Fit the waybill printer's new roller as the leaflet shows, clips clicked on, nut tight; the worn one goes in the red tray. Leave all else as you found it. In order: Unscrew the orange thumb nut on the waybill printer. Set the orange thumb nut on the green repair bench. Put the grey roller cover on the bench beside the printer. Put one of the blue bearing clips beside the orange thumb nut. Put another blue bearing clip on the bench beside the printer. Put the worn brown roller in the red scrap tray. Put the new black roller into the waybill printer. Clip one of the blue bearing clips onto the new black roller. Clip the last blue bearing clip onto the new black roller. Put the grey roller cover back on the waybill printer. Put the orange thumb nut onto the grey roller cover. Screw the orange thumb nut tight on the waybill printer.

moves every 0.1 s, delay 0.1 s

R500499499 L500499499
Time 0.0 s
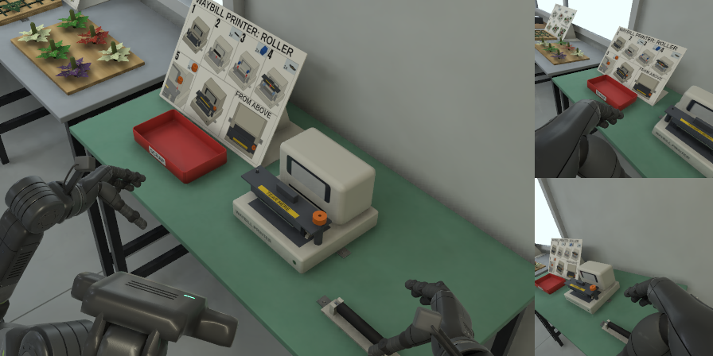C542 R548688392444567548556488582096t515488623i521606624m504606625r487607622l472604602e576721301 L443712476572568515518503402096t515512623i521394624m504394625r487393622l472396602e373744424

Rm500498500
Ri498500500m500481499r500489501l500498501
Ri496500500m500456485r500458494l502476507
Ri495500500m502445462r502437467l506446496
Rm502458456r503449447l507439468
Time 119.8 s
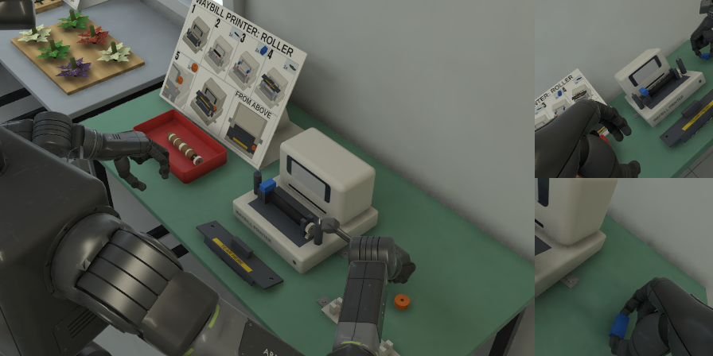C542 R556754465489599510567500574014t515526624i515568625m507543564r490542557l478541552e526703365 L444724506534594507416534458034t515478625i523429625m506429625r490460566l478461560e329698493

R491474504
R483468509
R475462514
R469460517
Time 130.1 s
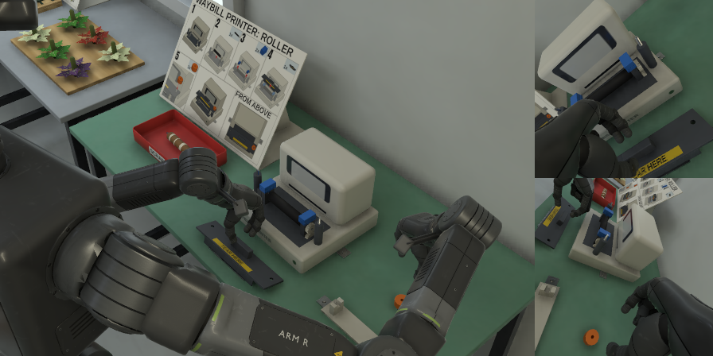C542 R568730454500600501466499594028t515517624i515576625m507544574r490540566l479539559e537687368 L489748489492599493425489435027t515474625i523432625m506432625r490460566l479460559e399719481

L499514500500501499500
L498514500
L499511499t500496500i500502500m500503500
L499507499t500494500i500504500m500505500
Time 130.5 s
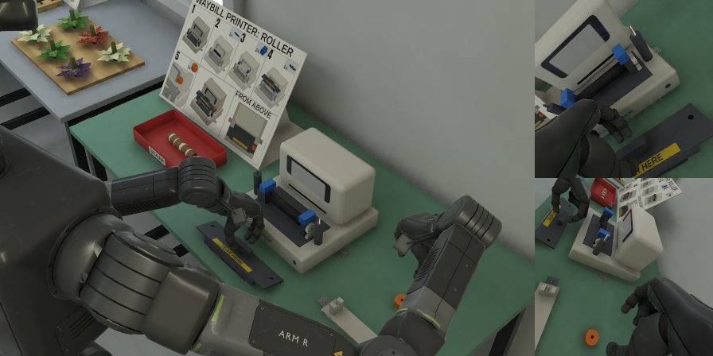C542 R568730454500600501466499594028t515517624i515576625m507544574r490540566l479539559e537687368 L489754489492599493425489435026t515474625i523432625m506432625r490460566l479460559e397721479

L499504500t500494500i500504500m500505500
L499502500t500495500i500504500m500505500
Lt500495500i500504500m500505500
L499500500t500495500i500504500m500505500
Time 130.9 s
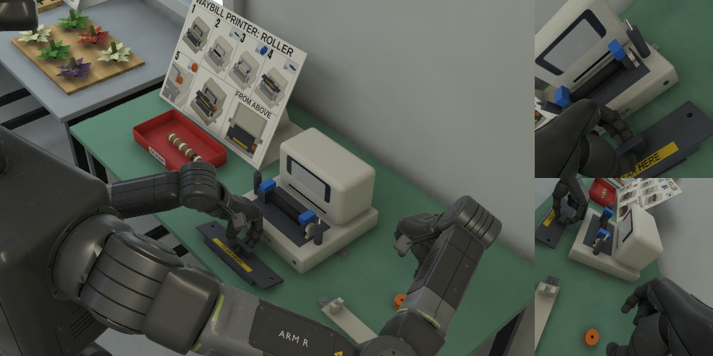C542 R568730454500600501466499594028t515517624i515576625m507544574r490540566l479539559e537687368 L489755489492599493425490435013t515467625i523438625m506439626r490460566l479460559e397721479

Lt500500499i500505500m500505500
Lt500500499i500505500m500500499
Lt500496499i500501500m500502499
Lt501489498i500501499m500503499r500500499l500500499
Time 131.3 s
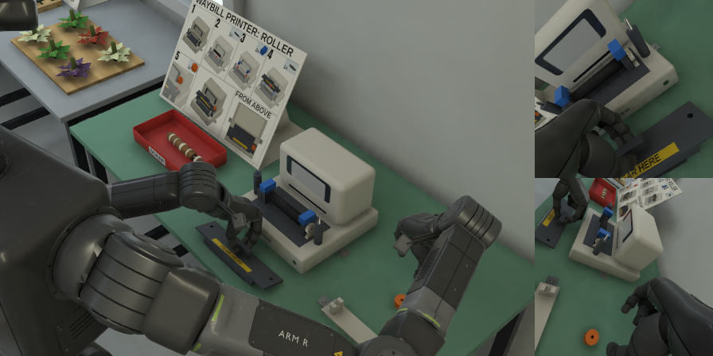C542 R568730454500600501466499594028t515517624i515576625m507544574r490540566l479539559e537687368 L489755489492599493425490435012t515468624i524441626m506441625r490460566l479460559e397721479

L498496500t502484496i499503498m499506498r500500497l500500497
L498491500t502483495i499506498m499508497l501500497
L499486500501500499500t501485495i499507498m499509496r500500497
L499482500501500498500r500500497l501499498
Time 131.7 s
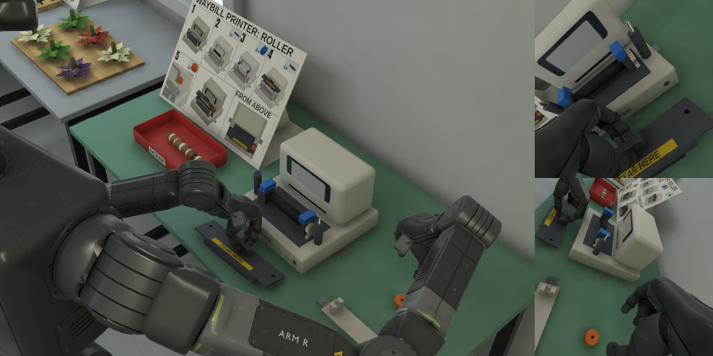C542 R568730454500600501466499594028t515517624i515576625m507544574r490540566l479539559e537687368 L489753489493600493425490435009t515465625i524440625m506441626r490460563l479460557e397721480

L499475499502500497500l500500498
L498466499505500494500r500500497l500500498
L498457498508501492500r500500497l500500498
L497451498509501490500
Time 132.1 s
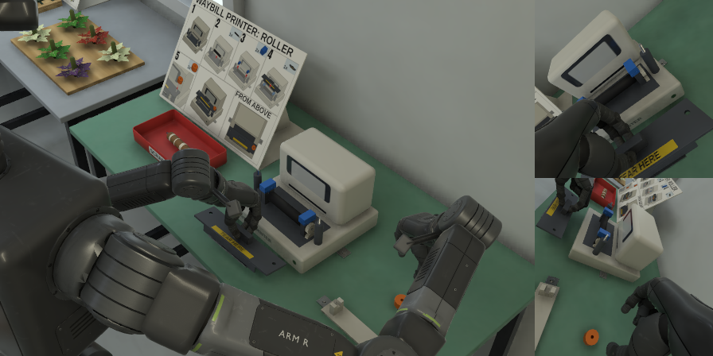C542 R568730454500600501466499594028t515517624i515576625m507544574r490540566l479539559e537687368 L489740488500600500424500435009t515465625i524440625m506441626r490460560l479460554e397720481

L503450502509501490500r500499497l500499498e504491511
L512453509508501490500
L524464517506501492500
L534479524r500499499l500499499
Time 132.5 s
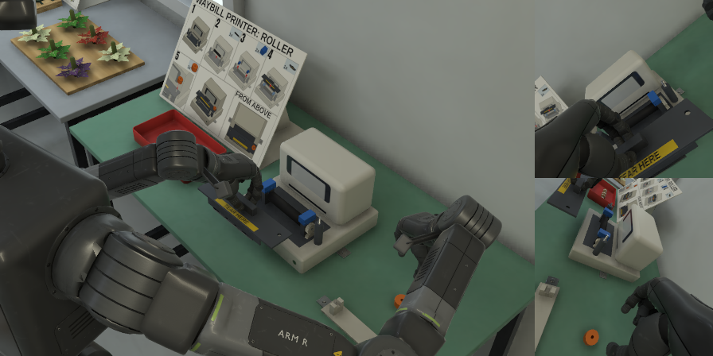C542 R568730454500600501466499594028t515517624i515576625m507544574r490540566l479539559e537687368 L495722492513598511424517437009t515465625i524440625m506441626r490459557l478459552e400716485

L538491528502500498500
L538497527
L530502522r499499499
L520507515e513488505
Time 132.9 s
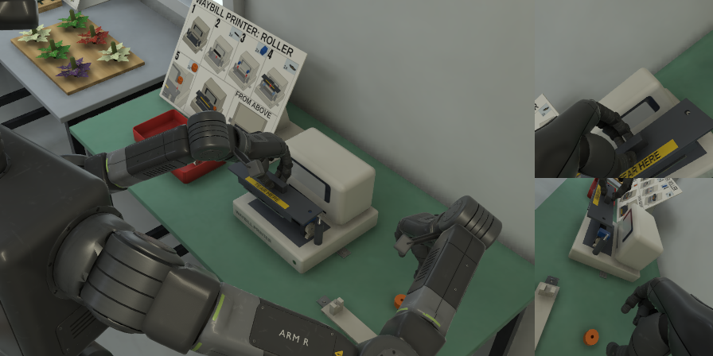C542 R568730454500600501466499594028t515517624i515576625m507544574r490540566l479539559e537687368 L510721503515598512424519438009t515465625i524440625m506441625r490458556l478458551e411709487

L510511508e504492508
R498498500 L503513503e499495507
L500510502e498498504
L499505500500500500500
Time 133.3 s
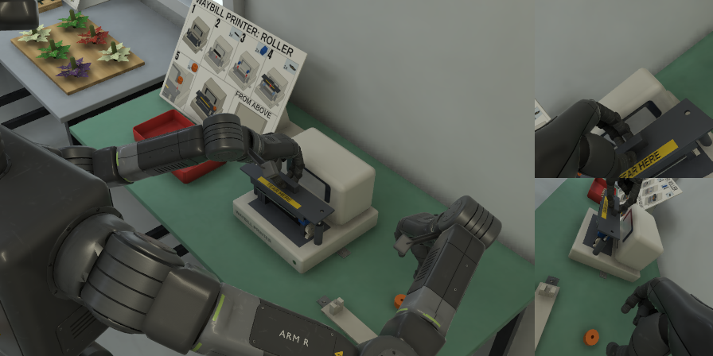C542 R568730454500600501466499594028t515517624i515576625m507544574r490540566l479539559e537687368 L513726505515598513424519438009t515465625i524440625m506441625r490458556l478458551e411707489

hold
L499499499
hold
hold
L498498500499501501500
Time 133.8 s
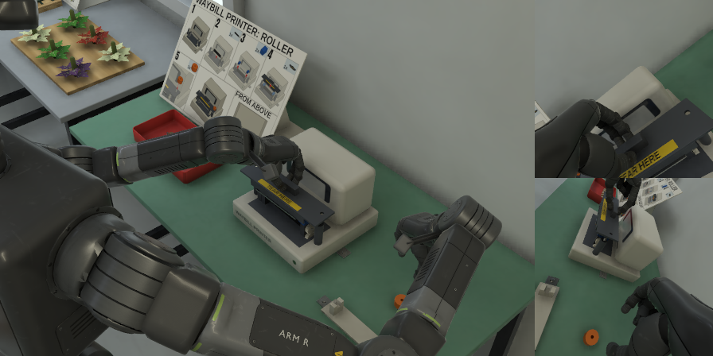C542 R568730454500600501466499594028t515517624i515576625m507544574r490540566l479539559e537687368 L513726505515598512424519438009t515465625i524440625m506441625r490458556l478458551e411707489

L498498500498502502500
L499498501497503503500
L499498501497503503500
L499499500
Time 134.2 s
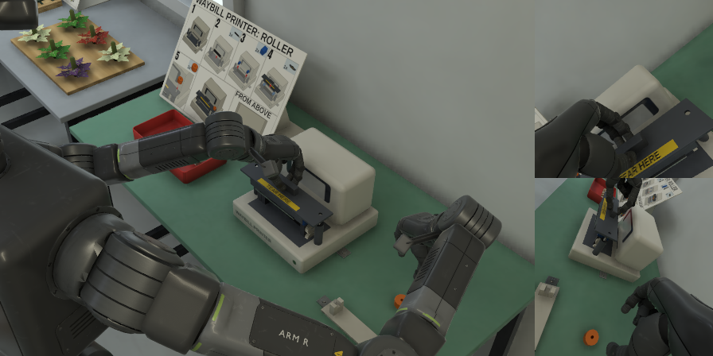C542 R568730454500600501466499594028t515517624i515576625m507544574r490540566l479539559e537687368 L513726505511599509422514440009t515465625i524440625m506441625r490458556l478458551e412705490

L498502500t500486495r500499500
L498504500
L498505500
L499504500
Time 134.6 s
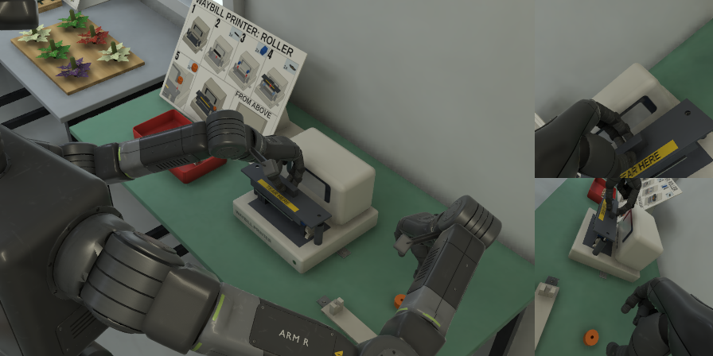C542 R568730454500600501466499594028t515517624i515576625m507544574r490540566l479539559e537687368 L513728505511599508421514440009t515465624i524441625m506441625r490457556l478458551e412706490

L499504500
L499504499
L498504499
L498504499
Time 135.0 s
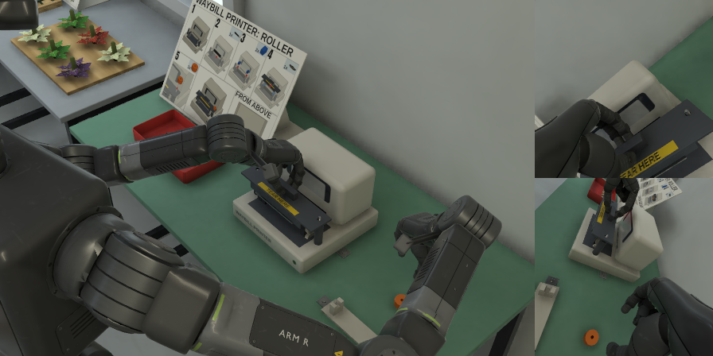C542 R568730454500600501466499594028t515517624i515576625m507544574r490540566l479539559e537687368 L513730505511599508421514440009t515465624i524441625m506441625r490457556l478458551e411707490

L498504500t500489497i499505498m500506497
Lt500496499i500502499m500502499
L499499500t500501500i500499500m500499500
L499497500i500498500m500498500
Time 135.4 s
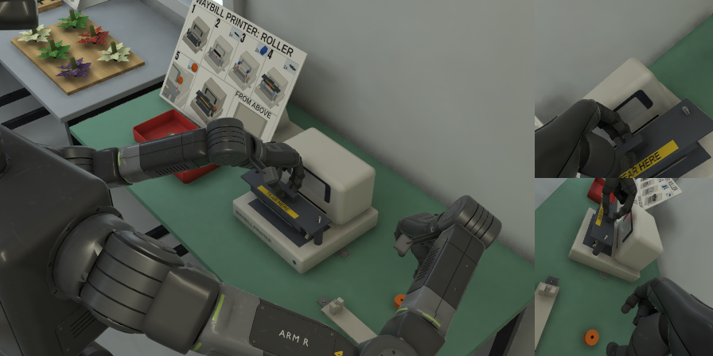C542 R568730454500600501466499594028t515517624i515576625m507544574r490540566l479539559e537687368 L513731505511599508421514440011t515467625i524440625m506441625r490457556l478458551e411707489

L499496500t500501499i500498500m500498500
Lt500502500i500497500m500497500
Lt500506500i500495500m500494500r500501501l500501501
Lt500506500i500494500m500494500r500502504l500500503
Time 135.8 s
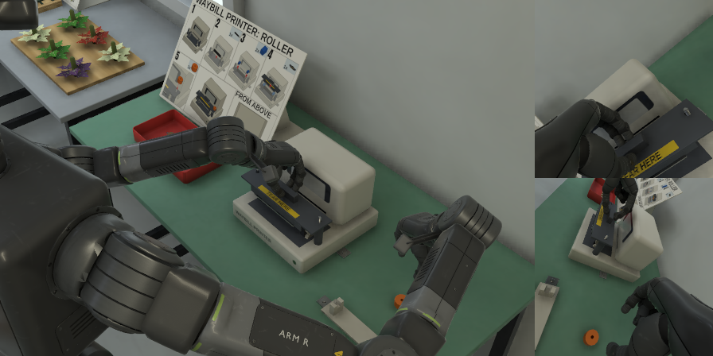C542 R568730454500600501466499594028t515517624i515576625m507544574r490540566l479539559e537687368 L513731505511599508421514440020t515471625i524436625m506436625r490458557l478459552e411707489

Li500496500r500501503l500501504
Lr500501507
R499501500 L498496499l501503504
R499507500 L498490499l501502503
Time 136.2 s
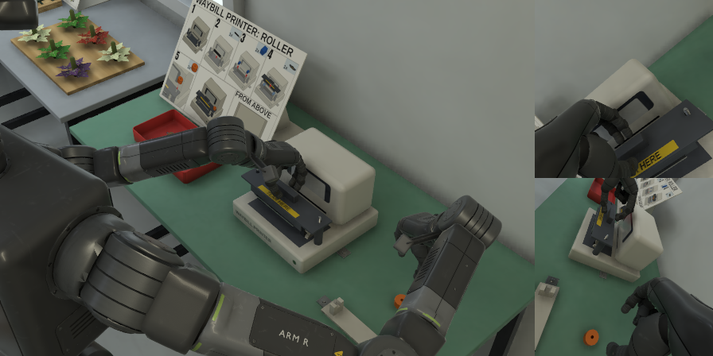C542 R568730454500600501466499594028t515517624i515576625m507544574r490540566l479539559e537687368 L513730505511599508421514440026t515474624i524433625m506433625r490460563l478460556e411707489

R499517500 L498483500r500500502l501501503
R499527500 L498478500r500500502
R499535500 L493477501500501499500t500502500i500498500m500498500l500500502
R499539500 L485478503500502498500
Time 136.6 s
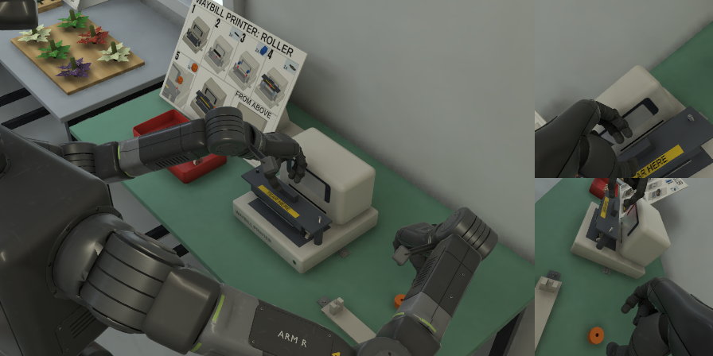C542 R568740454500600500466499594028t515517624i515576625m507544574r490540566l479539559e535691370 L512723505511599508421514440026t515474624i524432625m506432625r490460566l479461559e412705491

R499538500500500499500 L473479506501503497500
R498531500 L460479508501505495500e464505518
R498522500 L451479510501506494500
R499516500 L447479511501507493500
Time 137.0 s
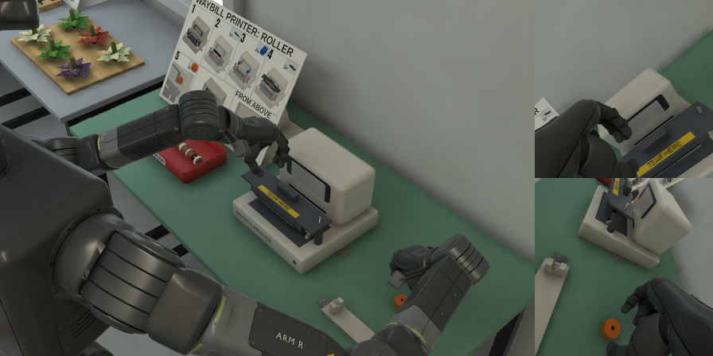C542 R568754454500600500466500594028t515517624i515576625m507544574r490540566l479539559e532696372 L498715508518598509419520445030t514476624i524431625m506431625r490460566l478461560e398707497

R499511500t500505500i500495500 L447479510501507493500
R500507499t500511500i500490500 L446479511501507493500
R499503500t500511500i500489500 L448480511500506494500
R499501500t500510500i500490500 L452481510500506494500
